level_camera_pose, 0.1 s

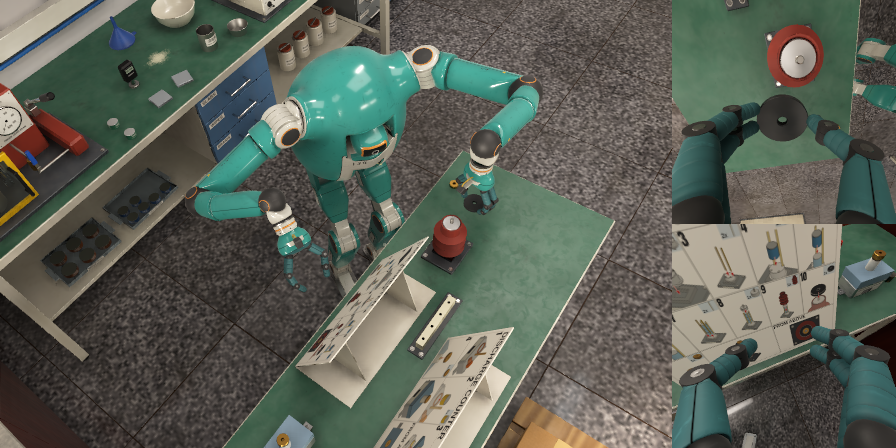R -167 1336 752, 40 65 -64, -84 -1 -54, 59, tips 0 -39 145, 12 38 147, -12 37 146. L 280 1310 967, -1 100 1, -64 -1 77, 52, tips 0 34 145, 12 -34 146, -12 -36 146. Base. Camera 1531, -7 82 57, 100 8 0
R458834438540565436416499446059t500500500i500500500m500500500 L570828492499600501436499577052t500500500i500500500m500500500 B500500500

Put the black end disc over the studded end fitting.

R458834438540565436416499446060m500501500 L563830490500600501438499579037t500493499i500505499m500505499
